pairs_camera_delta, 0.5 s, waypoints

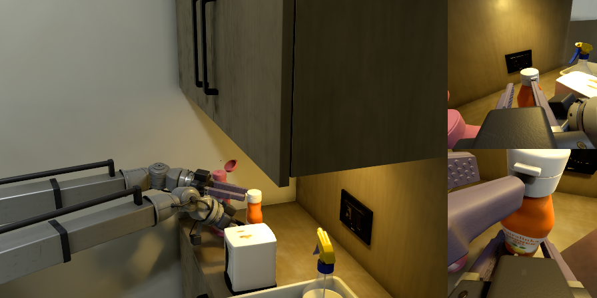R 81 235 1384, 75 46 48, 38 30 -87, 62. L 49 122 1370, 96 19 -18, -24 33 -91, 32. Camera 744, -2 -94 -34

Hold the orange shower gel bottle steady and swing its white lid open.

R: position x=+0 y=+0 z=+0 rotation rx=+0.0 ry=+0.0 rz=+0.1 grip=-10 | L: position x=+5 y=-5 z=-3 rotation rx=-0.3 ry=+0.4 rz=-1.1
